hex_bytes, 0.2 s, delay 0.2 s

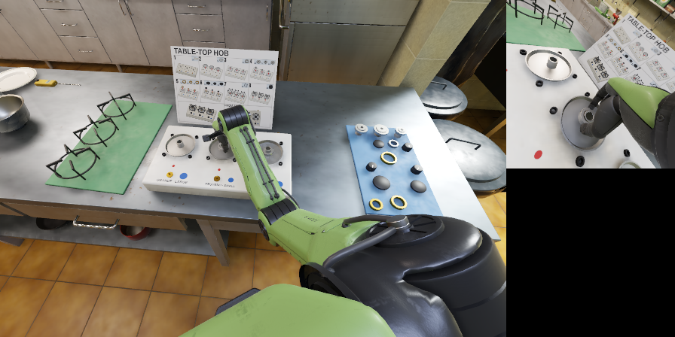R -108 584 523, 0 100 0, -41 0 91, 19, tips 17 23 124, 17 69 126, 7 45 63, -10 43 55. Base. Head -26 54. Camera 672, 0 81 58, 100 0 0

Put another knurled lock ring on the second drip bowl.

7FF8018087FA80C80BF71800800800800800800800800800800800800800800800800800
